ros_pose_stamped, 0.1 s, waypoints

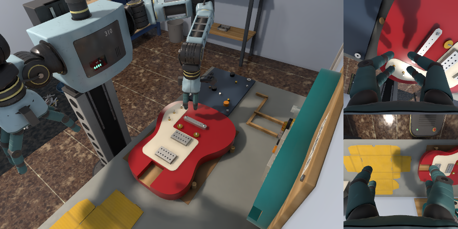R 354 -361 321, 0 0 -100, 0 100 0, 112, tips 19 -66 131, 19 66 131, -19 66 131, -19 -66 131. L 413 124 94, -1 -2 -100, 48 -88 1, 26, tips 18 21 130, 19 -21 131, -19 -21 131, -19 21 131. Base. Camera 776 -415 684, -47 53 -71, 80 60 -7
right_pose: {position: {x: 0.3540, y: -0.3613, z: 0.3207}, orientation: {x: 0.000, y: -1.000, z: -0.002, w: 0.001}}
right_gripper: {position: 0.1117}
right_thumb: {thumb_x: 0.0186, thumb_y: -0.0659, thumb_z: 0.1311}
right_index: {index_x: 0.0186, index_y: 0.0658, index_z: 0.1312}
right_middle: {middle_x: -0.0186, middle_y: 0.0657, middle_z: 0.1312}
right_ring: {ring_x: -0.0186, ring_y: -0.0658, ring_z: 0.1312}
left_pose: {position: {x: 0.4131, y: 0.1241, z: 0.0944}, orientation: {x: 0.968, y: 0.249, z: -0.009, w: 0.006}}
left_gripper: {position: 0.0260}
left_thumb: {thumb_x: 0.0183, thumb_y: 0.0213, thumb_z: 0.1305}
left_index: {index_x: 0.0186, index_y: -0.0210, index_z: 0.1307}
left_middle: {middle_x: -0.0186, middle_y: -0.0213, middle_z: 0.1307}
left_ring: {ring_x: -0.0186, ring_y: 0.0212, ring_z: 0.1305}
base: {forward: 0.0000, left: 0.0000, turn_left: 0.000}

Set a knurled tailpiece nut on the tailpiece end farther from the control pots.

right_pose: {position: {x: 0.3542, y: -0.3608, z: 0.3209}, orientation: {x: 0.000, y: -1.000, z: 0.000, w: 0.000}}
right_thumb: {thumb_x: 0.0186, thumb_y: -0.0658, thumb_z: 0.1312}
right_index: {index_x: 0.0186, index_y: 0.0657, index_z: 0.1312}
right_ring: {ring_x: -0.0186, ring_y: -0.0657, ring_z: 0.1312}
left_pose: {position: {x: 0.3487, y: 0.1974, z: 0.0818}, orientation: {x: 0.800, y: 0.599, z: -0.027, w: 0.020}}
left_gripper: {position: 0.0257}
left_thumb: {thumb_x: 0.0182, thumb_y: 0.0213, thumb_z: 0.1304}
left_index: {index_x: 0.0186, index_y: -0.0204, index_z: 0.1306}
left_middle: {middle_x: -0.0186, middle_y: -0.0209, middle_z: 0.1306}
left_ring: {ring_x: -0.0186, ring_y: 0.0214, ring_z: 0.1305}
base: {forward: 0.0002, left: 0.0000, turn_left: 0.000}
